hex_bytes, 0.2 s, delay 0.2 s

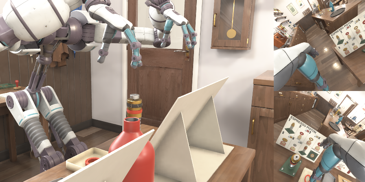R -56 75 829, 0 100 0, 81 0 -59, 119, tips 21 -14 152, 30 130 154, 6 130 155. L 186 41 1268, 0 100 0, -81 0 59, 119, tips 22 14 152, 30 -130 154, 6 -130 154. Base. Camera 408, 0 20 98, 100 -1 0

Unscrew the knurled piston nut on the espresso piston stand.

8008008008008008000008008008008008008008008008008008008008008008000008008008008008008008008008008F085A832
